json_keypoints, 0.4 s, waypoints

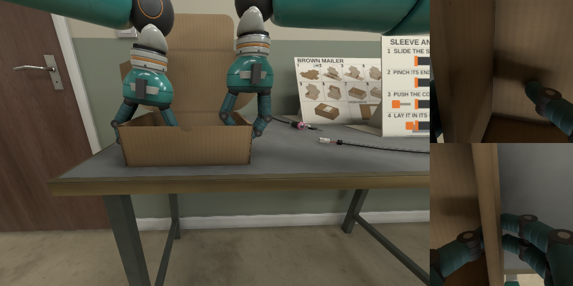R 502 -93 846, 0 1 -100, -4 -100 -1, 3, tips 0 -15 142, 12 5 145, -12 5 144. L 502 117 825, 1 18 -98, -3 -98 -18, 46, tips 0 32 146, 12 -31 147, -12 -31 147. Base. Head -4 20. Camera 187 -6 942, 94 -6 -34, -7 -100 0
{"right": {"points": [501.6, -95.1, 966.2, 502.2, -81.8, 846.4, 501.3, -105.1, 846.1], "thumb": [0.0, -15.4, 142.5], "index": [11.5, 5.0, 144.8], "middle": [-11.5, 5.1, 144.4]}, "left": {"points": [500.7, 96.1, 943.6, 501.1, 85.0, 819.7, 502.9, 149.7, 831.3], "thumb": [0.0, 32.2, 145.5], "index": [11.5, -30.7, 147.1], "middle": [-11.5, -30.7, 147.1]}, "base": [0.0, 0.0, 0.000], "head": [-0.068, 0.350]}

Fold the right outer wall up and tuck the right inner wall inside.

{"right": {"points": [501.9, -96.1, 962.0, 502.0, -85.2, 842.1, 501.2, -105.2, 841.9], "thumb": [0.0, 5.2, 132.2], "index": [11.5, -12.4, 135.6], "middle": [-11.5, -15.4, 133.1]}, "left": {"points": [499.9, 94.8, 982.5, 500.2, 83.5, 858.5, 502.1, 148.9, 870.4], "thumb": [0.0, 33.2, 145.5], "index": [11.5, -29.7, 146.1], "middle": [-11.5, -30.1, 147.1]}, "base": [0.0, -0.1, 0.000]}
